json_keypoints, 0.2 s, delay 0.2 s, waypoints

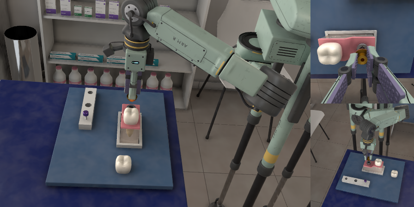R 593 218 143, 0 0 -100, 11 -99 0, 15. Camera 524 1002 725, 0 -79 -62, -99 -9 11
{"arm": {"points": [592.6, 217.9, 262.6, 591.0, 235.2, 142.6, 594.9, 200.3, 142.6]}}

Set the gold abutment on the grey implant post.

{"arm": {"points": [594.1, 217.4, 244.2, 592.5, 226.9, 124.2, 595.1, 207.1, 124.2]}}
